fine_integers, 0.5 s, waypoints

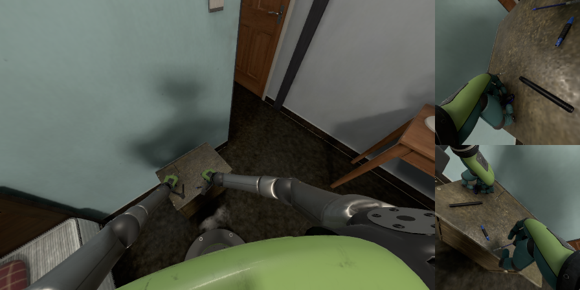R 484 -47 54, 1 0 -100, 89 46 1, 13, tips 17 27 107, 17 67 108, 6 44 74, -10 40 66, -21 39 60. L 541 176 -3, 13 23 -97, -88 47 0, 15, tips 18 -26 106, 17 -68 107, 7 -44 75, -10 -40 66, -21 -39 59. Camera 120 -19 949, 57 -15 -81, -25 -97 0
48443,-4721,5444,16217,26825,40,1321,1722,2696,10657,1726,6667,10797,624,4368,7406,-958,4039,6607,-2113,3860,5987,54068,17562,-304,-14921,24968,1904,1474,1752,-2607,10637,1722,-6772,10709,657,-4388,7459,-970,-4030,6615,-2135,-3878,5940

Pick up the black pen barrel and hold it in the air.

48452,-4727,5435,16218,26826,38,954,1754,2904,10568,1759,6278,10792,627,4367,7505,-1058,4039,6607,-2113,3960,5987,53845,17513,-504,-14902,24975,1952,802,1750,-3007,10637,1722,-6373,10809,656,-4393,7473,-972,-4031,6629,-2053,-3906,5886
